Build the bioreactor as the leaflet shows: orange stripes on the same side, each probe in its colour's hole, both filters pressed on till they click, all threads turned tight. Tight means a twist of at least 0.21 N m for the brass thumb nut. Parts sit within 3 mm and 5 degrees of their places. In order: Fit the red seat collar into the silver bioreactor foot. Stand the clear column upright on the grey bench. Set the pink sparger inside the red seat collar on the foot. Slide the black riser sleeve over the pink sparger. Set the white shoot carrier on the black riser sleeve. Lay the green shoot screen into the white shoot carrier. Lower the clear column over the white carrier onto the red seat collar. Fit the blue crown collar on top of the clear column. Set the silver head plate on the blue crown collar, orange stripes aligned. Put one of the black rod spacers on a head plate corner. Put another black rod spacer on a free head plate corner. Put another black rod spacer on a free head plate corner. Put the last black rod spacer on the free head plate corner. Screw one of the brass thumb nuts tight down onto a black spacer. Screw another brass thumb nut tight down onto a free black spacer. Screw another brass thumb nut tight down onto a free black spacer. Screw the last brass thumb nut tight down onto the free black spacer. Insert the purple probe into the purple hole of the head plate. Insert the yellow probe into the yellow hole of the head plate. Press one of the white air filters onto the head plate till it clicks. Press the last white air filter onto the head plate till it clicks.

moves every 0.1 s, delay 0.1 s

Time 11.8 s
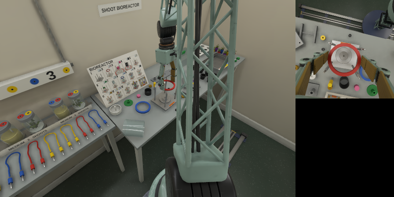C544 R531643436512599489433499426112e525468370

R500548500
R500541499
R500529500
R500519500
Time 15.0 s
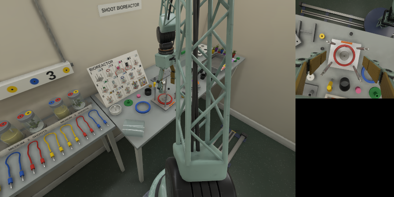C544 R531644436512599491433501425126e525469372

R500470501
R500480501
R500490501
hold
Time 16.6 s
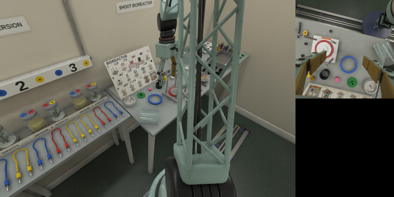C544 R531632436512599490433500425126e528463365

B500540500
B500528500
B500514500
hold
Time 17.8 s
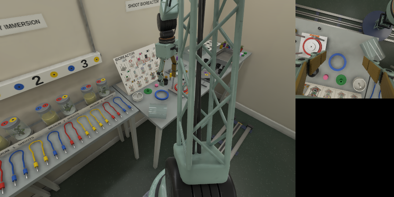C544 R531631436512599489433500426126e525463363

R497494489495520496500
R496501485492529494503
R495507484490533495500
R495507482489534496503
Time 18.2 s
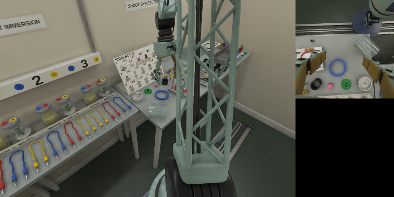C544 R530630431513597478412501452128e524464365

R495507481488534497500
R494507482488534499500
R495508482488534501500
R495508482488535502500
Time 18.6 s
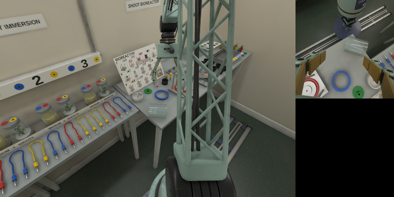C544 R527633423500592460400501501129e527470374

R495509483488535504500
R495508482489534506500
R495508482490534507500
R494509482491534508500
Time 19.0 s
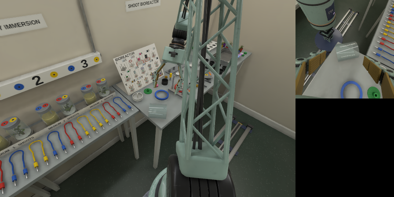C544 R525636416473584452413501549129e538475379

R495508483492535509500
R495508484493535510500
R495509484494535510500
R495510483495534511500
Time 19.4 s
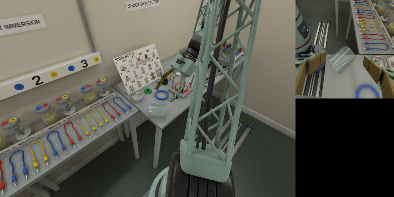C544 R522640409442573465448500586129e554477379

R495510483497534512500
R495511484499534511500
R497511486499529509500
R499511489500522506500
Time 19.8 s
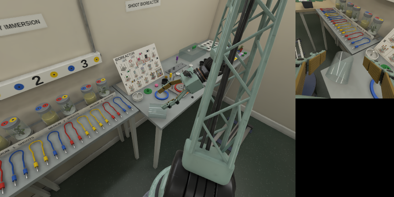C544 R520644402421561497496500600129e571479376

R500507494500512503500
hold
hold
hold
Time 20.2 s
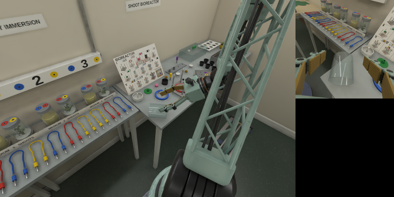C544 R520647399419557510512500599129e580481375

R500510500
R500520500500499500500
R500527501
R500529500
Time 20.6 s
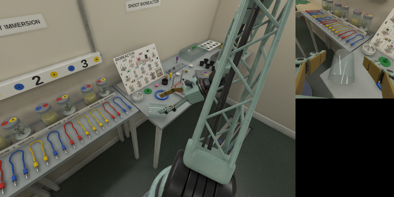C544 R520652399419557508510500599129e581485378

R500531500
R500530500
R500524500
R501518500
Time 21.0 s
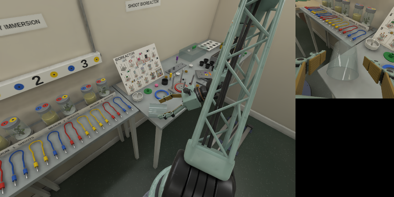C544 R519665400418557508510500600129e587498388

R501514499
R500511500
hold
R500502500
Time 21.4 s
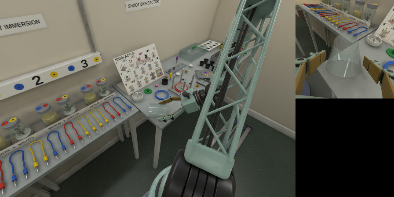C544 R520671399418557508510500599129e589504393

hold
R500500500500500500466
hold
hold
hold
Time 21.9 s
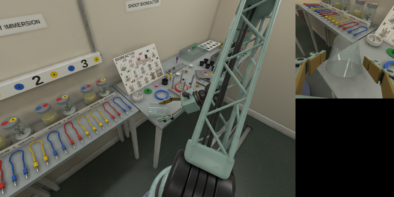C544 R520671399418557508510500599129e589504393

hold
hold
hold
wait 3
R500489500
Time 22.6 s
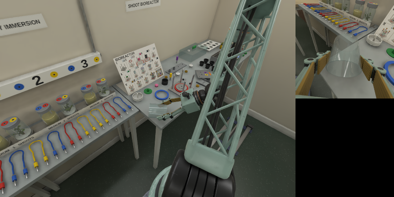C544 R520671399418557508510500599099e589504393

R500477500500500499500
R500469501499500495500
R500468504499500491500
R499470504498499488500
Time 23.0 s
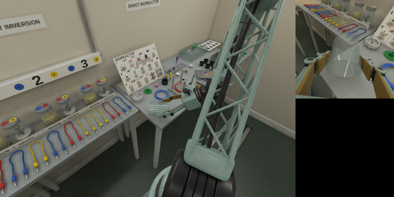C544 R520663400420560509511500599099e584494386

R499477505498499484500
R500484506498499480500
R500487507498500478500
R500489507498500479500
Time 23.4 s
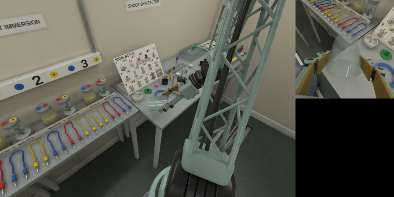C544 R520653402436577506510501600099e564473371

R500492507498500481500
R500495507498500482500
R500495506499500482500
R500496506499500483500
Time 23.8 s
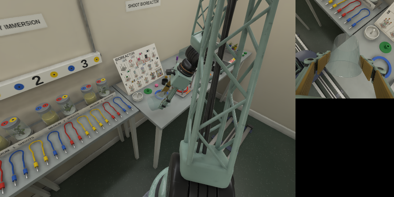C544 R520649405461592503510501599099e545462359

R501497505499500485500
R500499505499500487500
R500499504499500488500
R500499504499500488500
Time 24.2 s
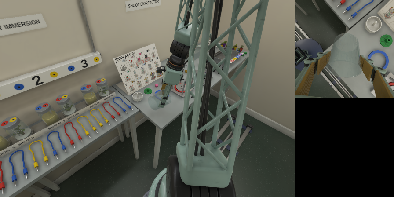C544 R520648407482598502510500599099e533458355

R500500504498500487500
R500500504498500486500
R500501504498500486500
R501501504499500486500
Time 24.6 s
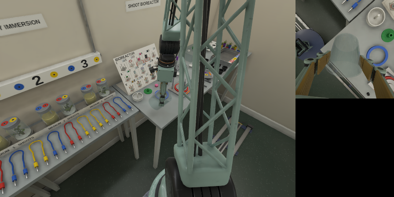C544 R520647409500600499510501599099e524458355

R501501504499500486500
R501502504498500485500
R501505505498500481500
R501508507497500477500
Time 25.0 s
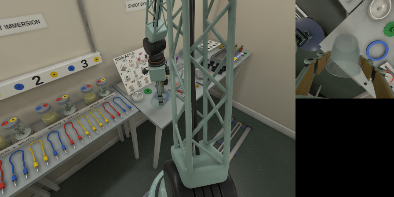C544 R520648411520598498510500599099e514461358

R500511508497499476500
R500521508498499478500
R501528505499499482500
R501526502500499490500
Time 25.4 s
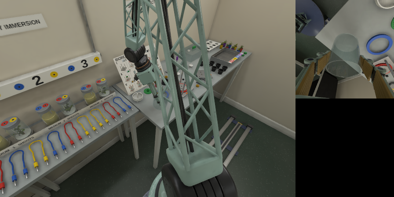C544 R520653414549587494511501599099e496473372

R501518499
R501509498
hold
hold
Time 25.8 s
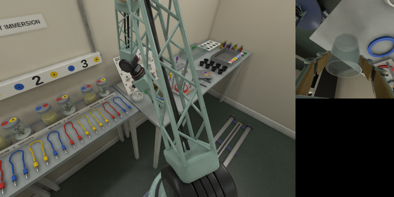C544 R520661415557582495510500600099e488482379

hold
hold
R500503499
R500506500
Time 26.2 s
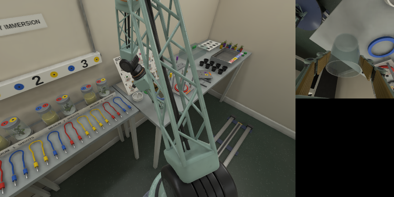C544 R520661415557582495510500600099e488482379

R500507500
R500506500
R500504500500500500500
hold
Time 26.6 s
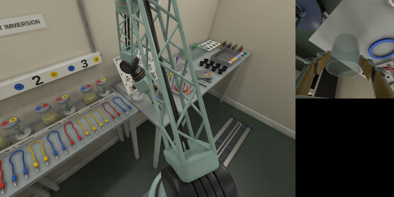C544 R520664415557582494510500600099e487484381

hold
R501500500500500500531
hold
R500500500
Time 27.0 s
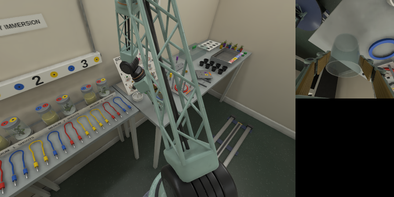C544 R520664415557582494510500599099e488484382

hold
hold
hold
R500494500
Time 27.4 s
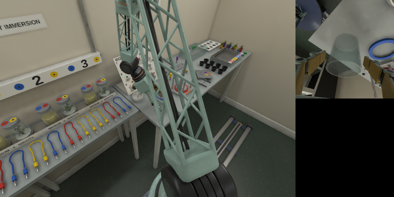C544 R520664415557582494510500599130e487484382

R500483500
R500471500
R500464500
R500466504500500501494
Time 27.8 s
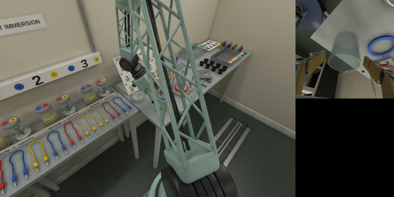C544 R520657415557582494510500600130e489479377

R500473512500501503500
R499481526500501506468
R498488542501501510500
R497494552501501513460
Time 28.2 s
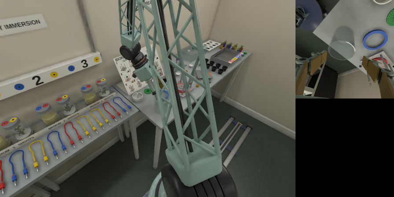C544 R520645420552585495510500599116e496471369

R497499556502501514470
R497504557503501514461
R497508557504500515500
R497513556504500515500
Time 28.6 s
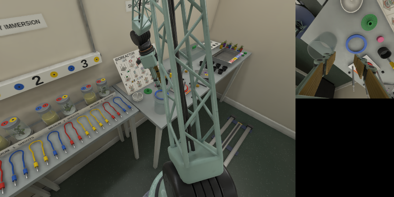C544 R518644443535594494512502599058e506474375

R497517554504500515500
R497521553504500514500
R497526551504500514500
R497532544504500512500
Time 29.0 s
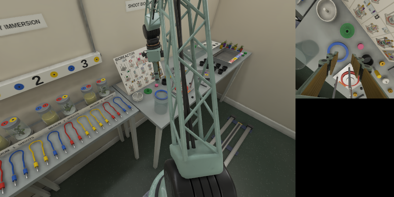C544 R517650466515599496513502599048e515483388

R498536533504501510500
R499532520504501507500
R500526510
R499516503
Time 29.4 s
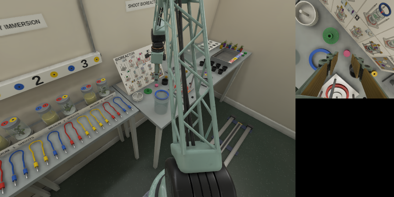C544 R516664481501600497514503599048e520495400

R499508501
hold
hold
hold
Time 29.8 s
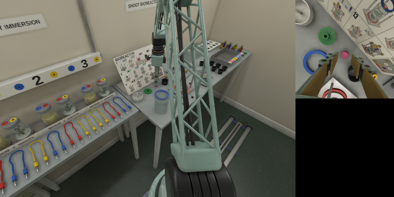C544 R516668482500600499514501599048e521497402

R501507499
R501515499
R501518500
R500514500
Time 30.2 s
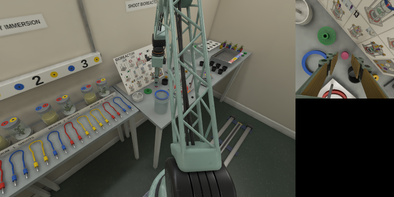C544 R516671482500600500514500599048e521499403

R500511500
R500510500
hold
R500501500
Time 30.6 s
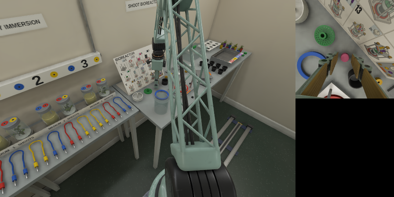C544 R516677482500600499514501599048e521502406

R500500500501500500477
R500500500
hold
hold
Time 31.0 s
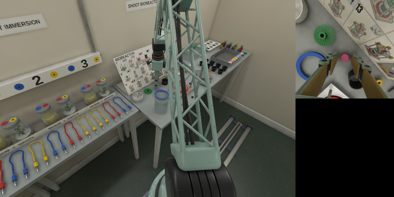C544 R516677482500600500514500599043e521502405

hold
hold
R500500500500500500495
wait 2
R500490500
R500478500
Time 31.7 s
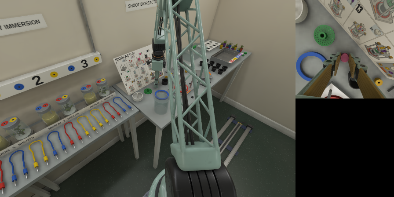C544 R516677482500600500514500599029e521502405

R502462499
R506454499
R512450497
R518452496
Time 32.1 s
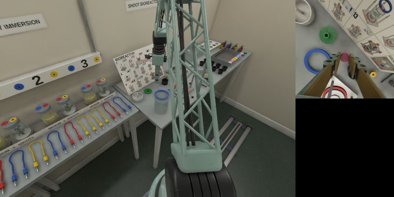C544 R517662481500600501514499599029e522493398

R524456495
R530458494
R535463492
R539467491
